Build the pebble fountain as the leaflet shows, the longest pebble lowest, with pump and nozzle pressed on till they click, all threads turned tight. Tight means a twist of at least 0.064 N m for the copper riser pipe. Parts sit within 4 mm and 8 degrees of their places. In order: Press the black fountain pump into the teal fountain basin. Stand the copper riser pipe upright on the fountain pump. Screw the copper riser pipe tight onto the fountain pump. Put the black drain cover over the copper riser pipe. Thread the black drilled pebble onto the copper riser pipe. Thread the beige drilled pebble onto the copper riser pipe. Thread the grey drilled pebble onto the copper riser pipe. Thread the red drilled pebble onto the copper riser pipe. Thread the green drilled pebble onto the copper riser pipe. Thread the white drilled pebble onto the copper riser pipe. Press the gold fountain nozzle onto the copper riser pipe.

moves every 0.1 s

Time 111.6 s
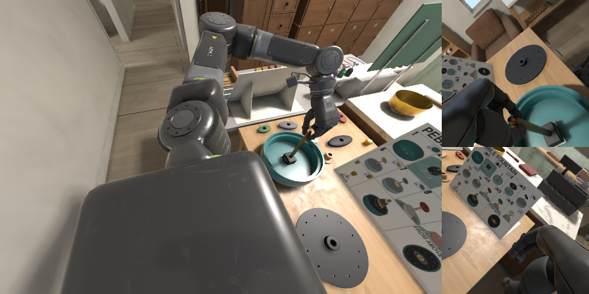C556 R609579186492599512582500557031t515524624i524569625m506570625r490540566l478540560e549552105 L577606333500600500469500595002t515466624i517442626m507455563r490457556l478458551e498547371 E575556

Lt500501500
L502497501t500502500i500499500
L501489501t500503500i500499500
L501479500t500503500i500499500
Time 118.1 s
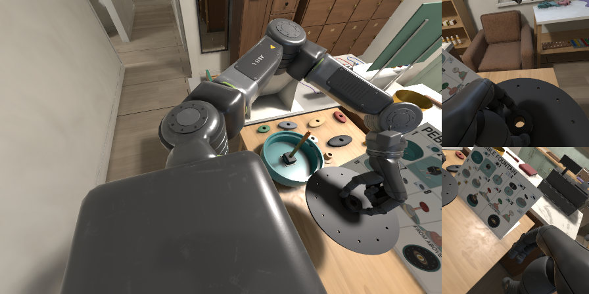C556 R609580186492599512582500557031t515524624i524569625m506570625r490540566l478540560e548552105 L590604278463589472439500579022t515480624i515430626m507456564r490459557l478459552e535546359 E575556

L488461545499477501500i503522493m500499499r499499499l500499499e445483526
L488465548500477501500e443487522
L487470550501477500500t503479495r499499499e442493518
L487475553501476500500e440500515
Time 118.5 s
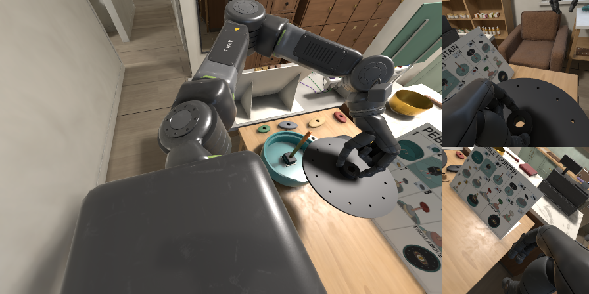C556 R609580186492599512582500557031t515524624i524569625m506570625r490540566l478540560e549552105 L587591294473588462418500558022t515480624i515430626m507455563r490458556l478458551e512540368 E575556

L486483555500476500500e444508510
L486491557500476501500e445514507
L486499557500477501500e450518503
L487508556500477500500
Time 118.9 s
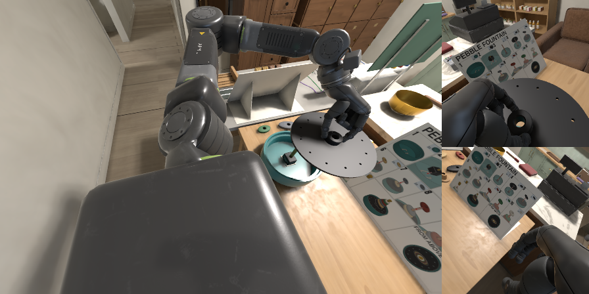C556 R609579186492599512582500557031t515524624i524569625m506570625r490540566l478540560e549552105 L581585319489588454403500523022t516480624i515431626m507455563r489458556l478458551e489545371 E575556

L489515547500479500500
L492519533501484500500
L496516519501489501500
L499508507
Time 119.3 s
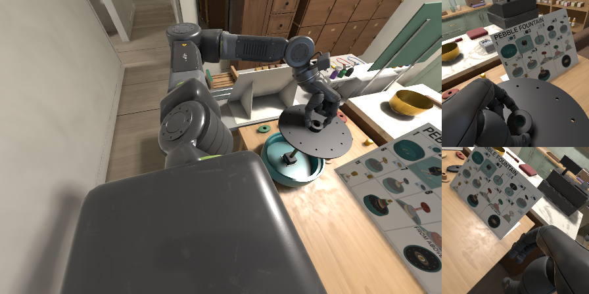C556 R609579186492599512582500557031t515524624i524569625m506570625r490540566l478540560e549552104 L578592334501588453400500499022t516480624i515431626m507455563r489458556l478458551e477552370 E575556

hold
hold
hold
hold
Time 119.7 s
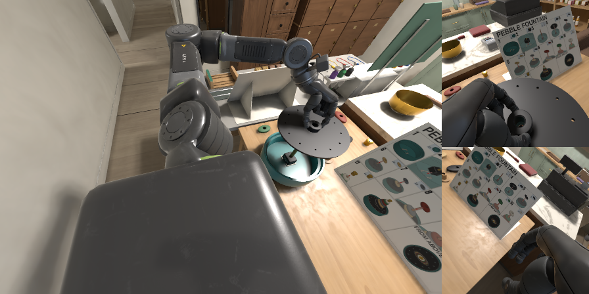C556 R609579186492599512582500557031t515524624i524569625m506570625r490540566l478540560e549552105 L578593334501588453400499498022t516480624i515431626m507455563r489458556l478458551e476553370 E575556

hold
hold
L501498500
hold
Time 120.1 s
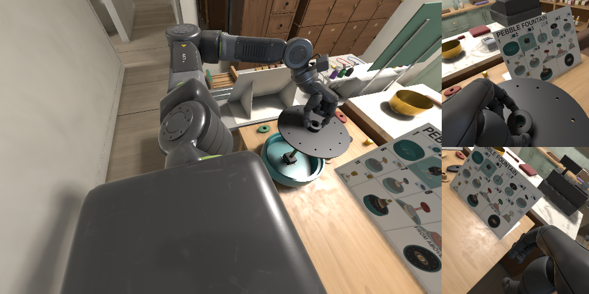C556 R609579186492599512582500557031t515524624i524569625m506570625r490540566l478540560e549552105 L578593334501588453400499498022t516480624i515431626m507455563r489458556l478458551e476553370 E575556

hold
L501499499
hold
L501500500
L501504500500500499500
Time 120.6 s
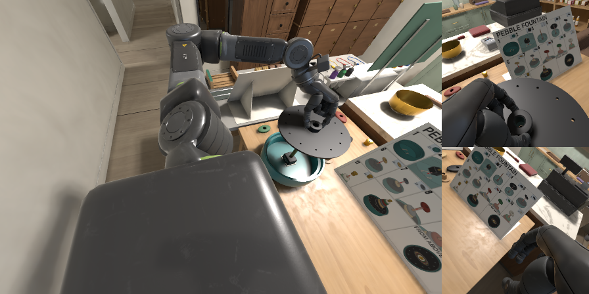C556 R609579186492599512582500557031t515524624i524569625m506570625r490540566l478540560e549552105 L578593334501588453400499498022t516480624i515431626m507455563r489458556l478458551e477552370 E575556

L502509500500500498500
L501514499t501478495r500499500
L501516500
L500519500
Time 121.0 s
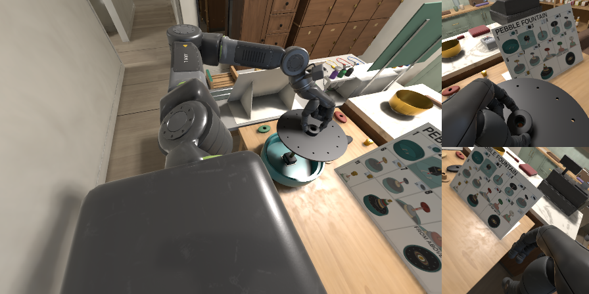C556 R609579186492599512582500557031t515524624i524569625m506570625r490540566l478540560e549552105 L579598334502588453400501498022t516480624i515431626m507455563r490457556l478458551e477553370 E575556

L500524500
L500535500
L501544500
L500550500
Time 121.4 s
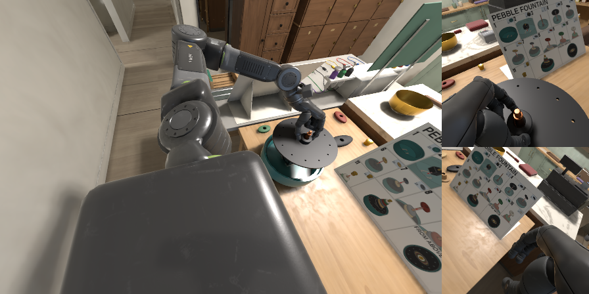C556 R609579186492599512582500557031t515524624i524569625m506570625r490540566l478540560e549552105 L579610334502588453400501498022t515480624i515431626m507455563r490457556l478458551e479553370 E575556

L500550500
L500545500
L500538500
L500526501
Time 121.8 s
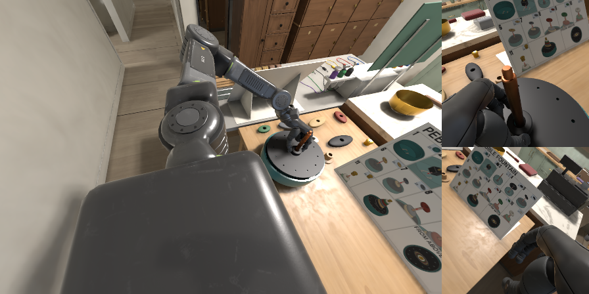C556 R609579186492599512582500557031t515524624i524569625m506570625r490540566l478540560e549552105 L579631334502588453400501498022t515480624i515431626m507455563r490457556l478458551e486555371 E575556

L500515501
L500506500
hold
hold
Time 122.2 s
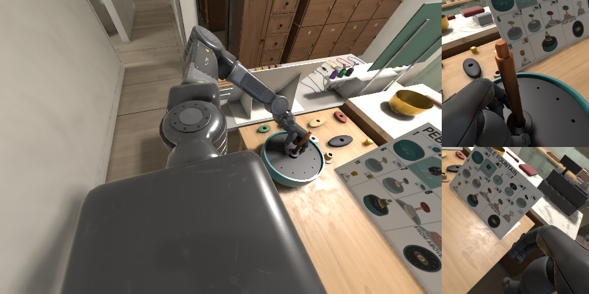C556 R609579186492599512582500557031t515524624i524569625m506570625r490540566l478540560e549552105 L579636334502588453400501498022t515480624i515431626m507455563r490457556l478458551e488556371 E575556

hold
Lt501489498i501512497
L500499500t500499500i500501500
Lt500501500i500499500
L500498500t500502500i500499500
L500490502t500502500i500498500
L500482506t500502500i500498500
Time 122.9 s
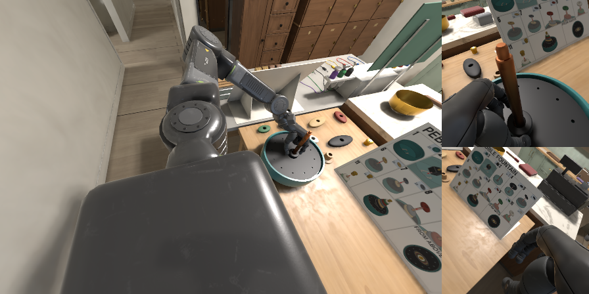C556 R609579186492599512582500557031t515524624i524569625m506570625r490540566l478540560e549552105 L579635334502588453400501498026t515482625i515428626m507455563r490457556l478458551e487555371 E575556

L500474513t500507500i500491500m500501504r500501504l500502503
L498470521t500508500i500489500m500501506r500501503l500501503
L497467531t500505500m500500506r500502507l501502506
L495467540m499500506r500500504l501500504
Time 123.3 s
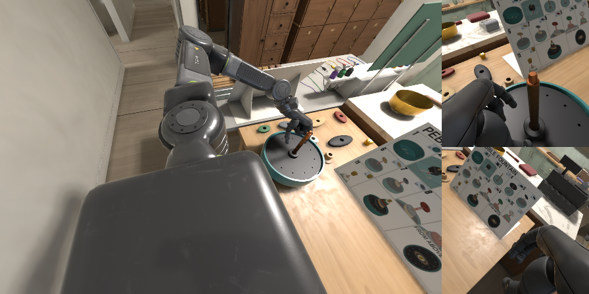C556 R609579186492599512582500557031t515524624i524569625m506570625r490540566l478540560e549552105 L578623342502588453400501498038t515490625i515417626m507456568r490458560l478460554e480555371 E575556

L495469546m499500505r500499504l500500503
L494471548m500501504r500500502l500500502
L494473548
L494475548m500500501r500501501
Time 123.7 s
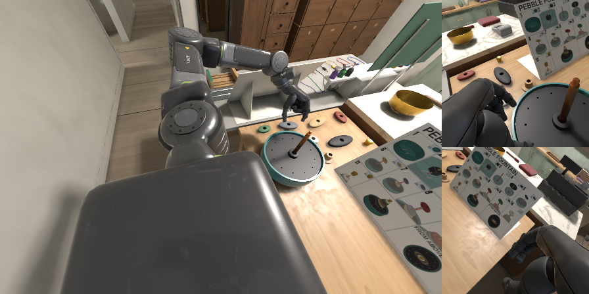C556 R609579186492599512582500557031t515524624i524569625m506570625r490540566l478540560e549552105 L575611362502588453400501498038t515490625i515416626m506457574r490459564l478460558e476554370 E575556

L495480539r500501501l501500501
L497485529
L499492515r500501501
L500496505l500501501
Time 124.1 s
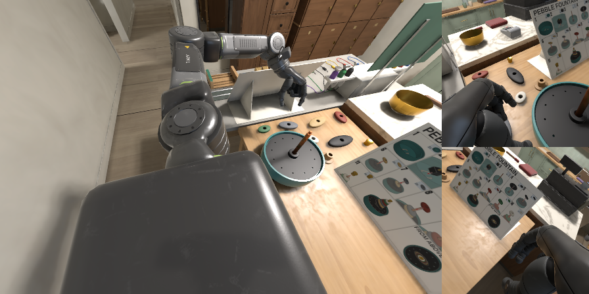C556 R609579186492599512582500557031t515524624i524569625m506570625r490540566l478540560e549552104 L573605374502588453400502498039t515490625i515416626m506456574r490460565l479460559e477554370 E575556

Lr500500501
hold
hold
hold
B501500499
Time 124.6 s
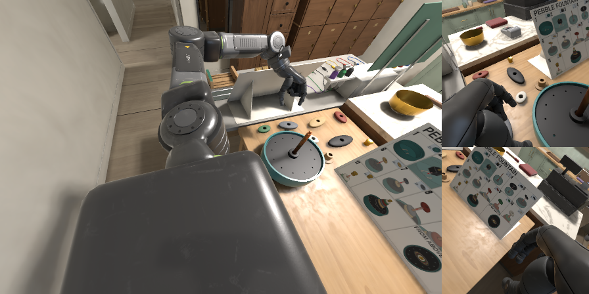C556 R609579186492599512582500557031t515524624i524569625m506570625r490540566l478540560e549552105 L573604374502588453400501498039t515490625i515416626m506456574r490460566l478461560e477554370 E575556

B505501490
B514502473
B523503455
B529503442
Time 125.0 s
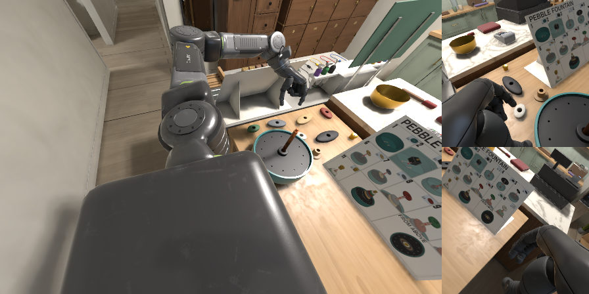C556 R610579187492599512582499557031t515524624i524569625m506570625r490540566l478540560e553552106 L574604375503588453400502498039t515490625i515416626m506456574r490460566l478461560e475554369 E575556

B532503438
B531503440
B526503450
B518502465
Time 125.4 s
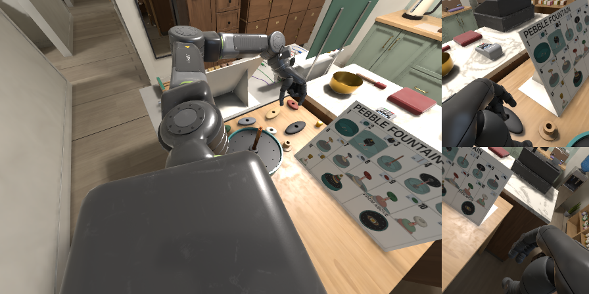C557 R608579186492599511582500557031t515524624i524569625m506570625r490540566l478540560e548552104 L573605374502588453400501498039t515490625i515416626m506456574r490460566l478461560e473554368 E575556

B508501484
hold
hold
hold
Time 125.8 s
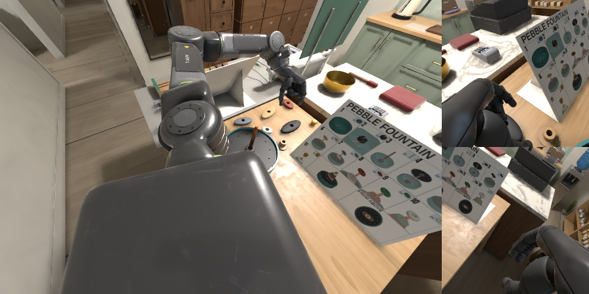C556 R609579186492599512582499557031t515524624i524569625m506570625r490540566l478540560e549552105 L573604374502588453400502498039t515490625i515416626m506456574r490460566l478461560e477554370 E575556

hold
hold
hold
hold
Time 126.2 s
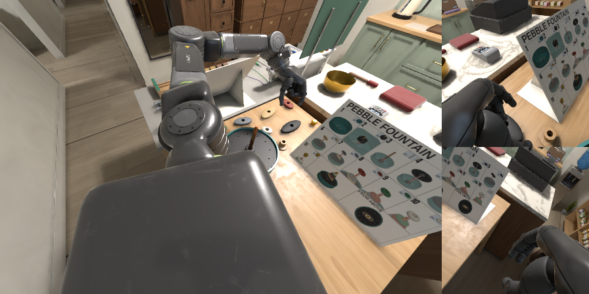C556 R609579186492599512582500557031t515524624i524569625m506570625r490540566l478540560e549552104 L573605374502588453400501498039t515490625i515416626m506456574r490460566l478461560e477554370 E575556

hold
hold
L504507502500489500500t500507500i500493500
L509515504500477500500t500511500i500490500
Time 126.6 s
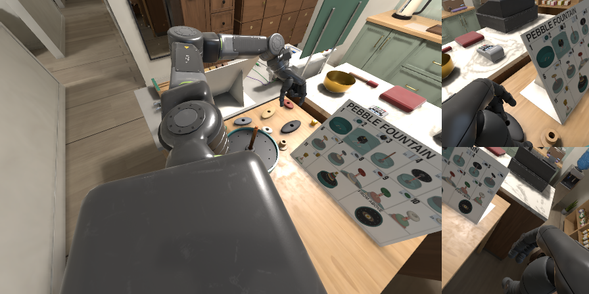C556 R609579186492599512582500557031t515524624i524569625m506570625r490540566l478540560e549552105 L574607375507588453401501488044t515493625i515413626m506456574r490460566l478461560e476554370 E575556

L512520505500471501500
L513519506500469500500
L512518505501470500500
L511517504501472500500
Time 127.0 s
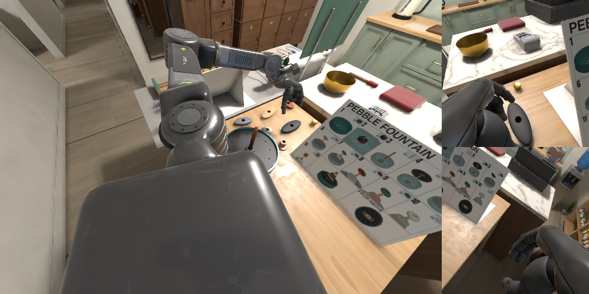C556 R609579186492599512582500557031t515524624i524569625m506570625r490540566l478540560e549552105 L580614378524589460414500449054t515501625i515407626m506456574r490460566l478461560e473555369 E575556

L511516503500474500500
L511516503500475500500
L510516503500475500500
L511516504500474500500
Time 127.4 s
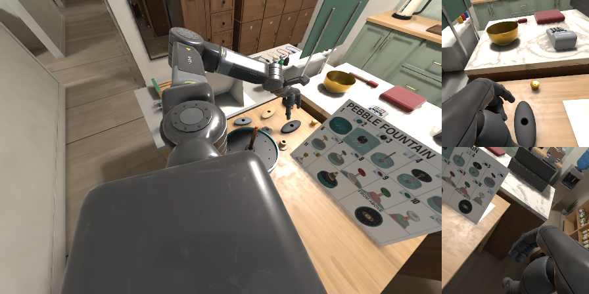C556 R609579186492599512582500557031t515524624i524569625m506570625r490540566l478540560e549552105 L584621379536588470437500422055t515501625i515407626m506456574r490460566l478461560e476555370 E575556

L512518504500472500500
L513518504500471499500
L513520504501469499500e538501504
L513521504501468500500e544504501
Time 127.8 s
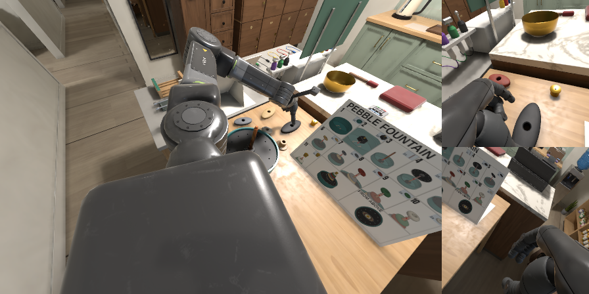C556 R609579186492599512582500557031t515524624i524569625m506570625r490540566l478540560e549552105 L589629381544588485468500405055t515501625i515406626m506456574r490460566l478461560e487556371 E575556

L513521504500467500500e548507499
L510523502500468500500e548510496
L508522501500471500500
L504517500500478500500
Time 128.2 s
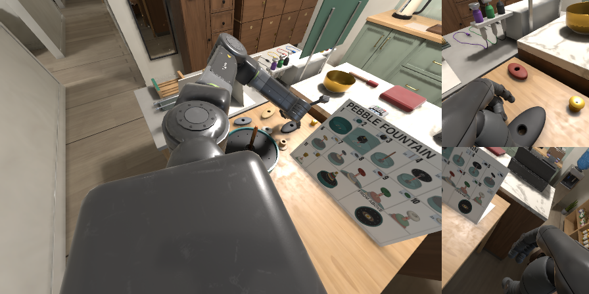C556 R609579186492599512582500557031t515524624i524569625m506570625r490540566l478540560e549552105 L593638383547588505511500401055t515501625i515406626m506456574r490460566l478461560e505559370 E575556

L501508500500488500500
L499501500
hold
hold
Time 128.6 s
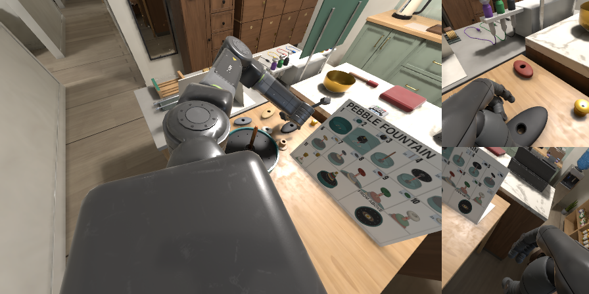C556 R609579186492599512582500557031t515524624i524569625m506570625r490540566l478540560e549552105 L593640383546588510521500402055t515501625i515406626m506456574r490460566l478461560e510561369 E575556

L500507500
L501514500500500501500
L501519500
L500519500
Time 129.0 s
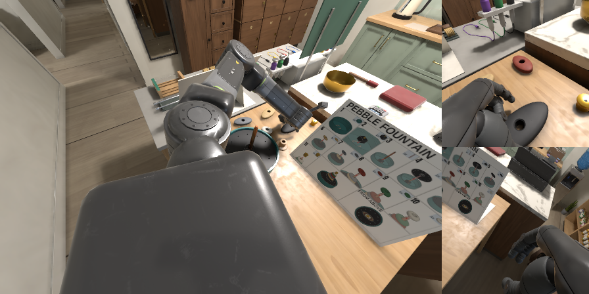C556 R609579186492599512582500557031t515524624i524569625m506570625r490540566l478540560e549552105 L594645383545588510522500402055t515501625i515406626m506456574r490460566l478461560e512563369 E575556

L499517500
L499513500
L500507500
hold
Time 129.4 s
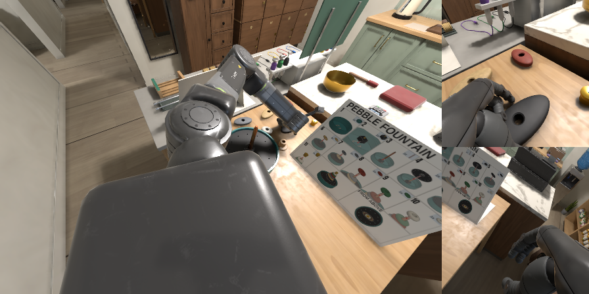C556 R609579186492599512582500557031t515524624i524569625m506570625r490540566l478540560e549552105 L593651383546588510521500402055t515501625i515406626m506456574r490460566l478461560e513566368 E575556

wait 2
Lt500496500i500503500
L499499500
Lt500496500i500503500
Lt500497500i500503500
Lt500496500
Li500503500
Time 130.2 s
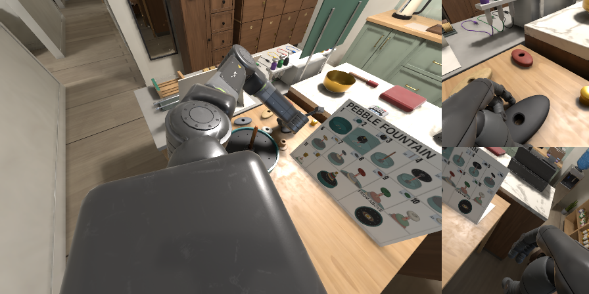C556 R609579186492599512582500557031t515524624i524569625m506570625r490540566l478540560e549552105 L593651383546588510521500402045t515494625i515412626m506456574r490460566l478461560e513566368 E575556

Lt500497500i500503500
Lt500497500
Lt500497500i500503500
Lt500497500i500503500
Lt500497500i500503500
Lt500497500i500504500
Lt500497500
Lt500501500i500499500
Lt500493499i501507499m500500499r500500499l501500499
Lt501484498i502515498m500500497r500500497l501500497
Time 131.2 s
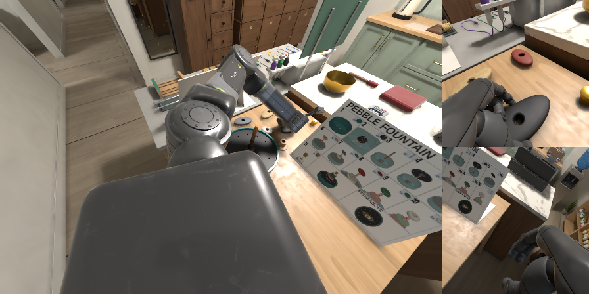C556 R609579186492599512582500557031t515524624i524569625m506570625r490540566l478540560e549552105 L593651383545588510521500402037t515489624i515418625m506456573r490460566l479461559e513566368 E575556

Lt501478497i502521497
Lm500500497r500500497l501500497
L499493499t501477496i502523496m500500497r500500497l501499497
L499482499m500500497e494489503
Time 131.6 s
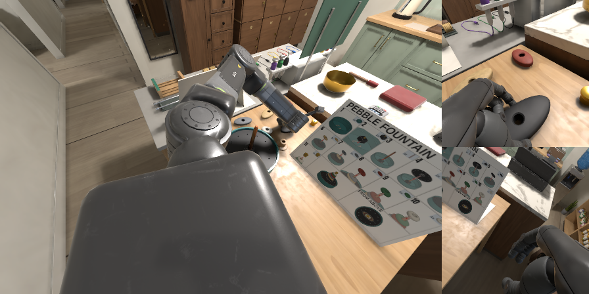C556 R609579186492599512582500557031t515524624i524569625m506570625r490540566l478540560e549552105 L593650383545589510521500402035t514487624i515419625m506456569r490460561l479460555e513566368 E575556

L495468497500505499500m500500497r500500497l500500498e483484506
L488455492500513500500t503478497m500500497r500499497l500500498e463478510
L479449488500521500500
L475448484500525500500m500500497r500499497l500499498
